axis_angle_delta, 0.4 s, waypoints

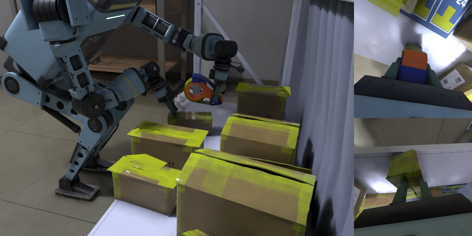R 441 66 401, 50 7 -86, -14 99 1, 30. L 620 85 473, -16 -3 -99, 14 -99 1, 58. Base. Camera 731 -1130 899, -21 89 -40, 97 23 0

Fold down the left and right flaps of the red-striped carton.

right position: 0.0 0.0 -0.5; rotation: -0.70 0.68 -0.21 0.4
left position: -0.1 -0.1 -1.5; rotation: -0.06 0.76 0.65 0.9; gripper: 4.8
base: 0.0 0.0 0.0
